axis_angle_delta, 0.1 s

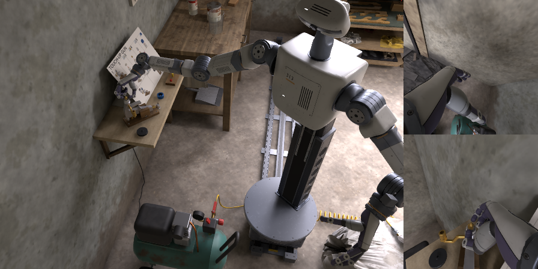R 522 -709 157, 43 48 -76, 89 -38 26, 12, tips 18 28 106, 18 66 107, 6 44 75, -10 40 66, -22 39 60. L 492 411 352, 61 -64 -47, -45 -76 46, 96, tips 15 12 123, 21 -106 124, 4 -106 125, -13 -107 122, -28 -104 102. Base. Camera 984 483 1215, -42 -53 -74, -76 65 -3

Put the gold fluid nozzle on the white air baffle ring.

right position: -0.1 -0.1 -0.2; rotation: -0.78 0.45 0.43 10.4; gripper: 1.3; thumb: -0.3 -0.1 0.0; index: 0.0 0.0 0.0; middle: 0.0 0.0 0.1; ring: 0.0 0.0 0.0; little: 0.0 0.0 0.0
left position: 0.0 -0.1 0.0
base: 0.0 0.0 0.0
